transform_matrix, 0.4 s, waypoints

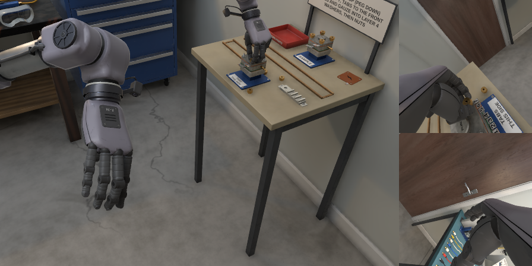R 338 -367 291, -13 -48 -87, 90 -42 10, 96, tips 15 -12 123, 26 105 124, 5 106 125, -16 106 122, -40 102 103. L 264 467 102, 0 1 -100, -85 53 1, 10, tips 15 -35 124, 22 -60 125, 5 -59 125, -12 -42 57, -28 -39 51. Base. Camera 701 -661 797, -37 65 -66, 86 52 3
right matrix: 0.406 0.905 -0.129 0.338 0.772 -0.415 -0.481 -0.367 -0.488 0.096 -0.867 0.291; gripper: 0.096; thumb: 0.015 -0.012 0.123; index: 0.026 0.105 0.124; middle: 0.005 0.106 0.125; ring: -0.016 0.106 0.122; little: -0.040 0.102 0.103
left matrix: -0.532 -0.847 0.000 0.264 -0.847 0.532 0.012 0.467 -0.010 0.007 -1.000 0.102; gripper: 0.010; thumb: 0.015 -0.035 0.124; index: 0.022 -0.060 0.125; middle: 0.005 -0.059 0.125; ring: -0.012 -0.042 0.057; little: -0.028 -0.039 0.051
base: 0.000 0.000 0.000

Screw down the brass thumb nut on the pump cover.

right matrix: 0.406 0.905 -0.129 0.339 0.772 -0.415 -0.481 -0.368 -0.488 0.096 -0.867 0.292
left matrix: -0.982 -0.189 -0.007 0.264 -0.189 0.982 0.003 0.465 0.006 0.004 -1.000 0.103; gripper: 0.000; thumb: 0.019 -0.064 0.112; index: 0.021 -0.045 0.120; middle: 0.005 -0.047 0.118; ring: -0.012 -0.043 0.056; little: -0.027 -0.039 0.051
